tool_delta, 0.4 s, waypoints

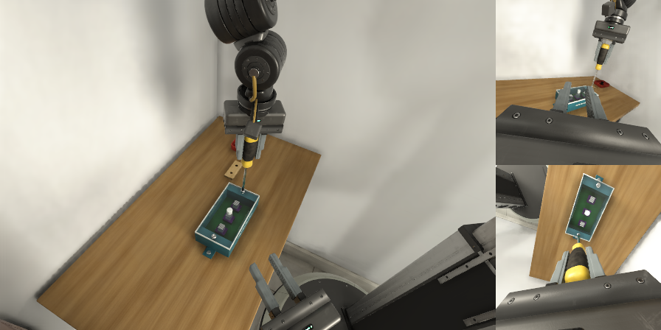R 39 393 401, 0 100 0, -99 0 -15, 29. L 71 431 168, -48 0 88, 88 0 48, 28. Camera 1326, 7 73 68, 100 -10 0

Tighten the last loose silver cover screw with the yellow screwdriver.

R498502502500500590471 L500500500
